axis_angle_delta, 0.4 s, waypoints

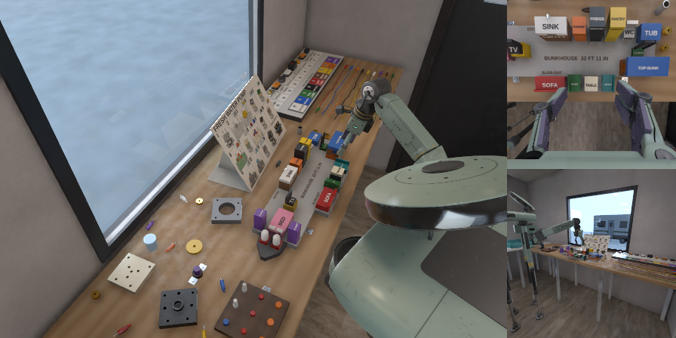R 567 -436 988, 23 7 -97, 33 -94 1, 80. Base. Camera 70 491 1814, 53 -50 -69, -69 -72 0

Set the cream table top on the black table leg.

done
